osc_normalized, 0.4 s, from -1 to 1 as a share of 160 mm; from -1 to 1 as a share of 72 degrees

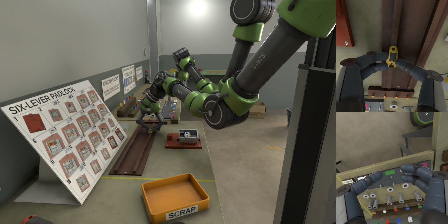R 331 -571 108, 0 0 -100, 17 98 0, 34, tips 0 -26 130, 12 25 131, -12 25 131. L 480 -240 14, 0 0 -100, 100 -1 0, 13, tips 0 16 130, 12 -15 131, -12 -14 131. Base. Camera 330 602 372, 8 -95 -30, -100 -8 -2

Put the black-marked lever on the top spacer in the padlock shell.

[0.000, 0.000, 0.000, 0.000, 0.000, 0.000, 0.46, 0.000, 0.000, 0.000, 0.000, 0.000, 0.000, 0.000, 0.000, 0.000, 0.003, 0.002, 0.028, 0.000, 0.000, 0.000, 0.88, 0.000, -0.029, -0.017, 0.000, 0.023, -0.008, 0.000, 0.004, -0.010, 0.000, 0.000, 0.000]
